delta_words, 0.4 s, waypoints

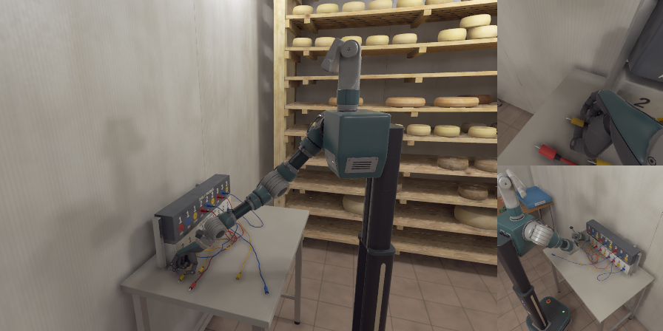R -276 716 989, -13 88 -45, -96 1 30, 13, tips 17 27 106, 18 67 108, 6 43 74, -10 40 66, -21 39 60. Base. Camera 733, -1 27 96, 100 2 0

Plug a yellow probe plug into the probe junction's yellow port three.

R left 6 down 25 away 1 ccw 1 open 1t500501500i499499500m500500500r500500500l500500500
